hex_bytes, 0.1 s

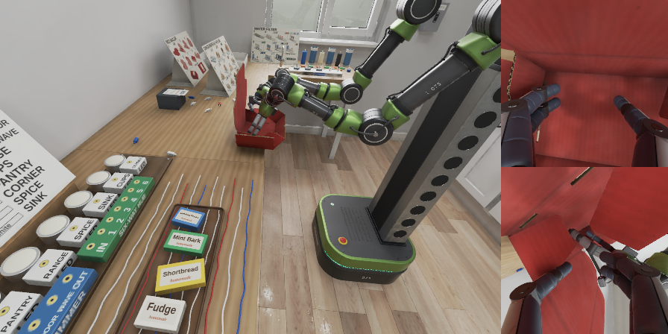R 50 420 976, -26 25 -93, 86 -39 -34, 41, tips 0 -28 145, 12 30 147, -12 31 146. L 26 470 861, -47 88 -4, 12 11 99, 78, tips 0 53 146, 12 -43 147, -12 -43 147. Base. Camera 506, 2 62 79, 100 -4 0

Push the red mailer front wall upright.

7FF8077FA8008008009D280080080080080080080080080080B7BF72A81B8758A76798007C67FA800800800800800800800800800
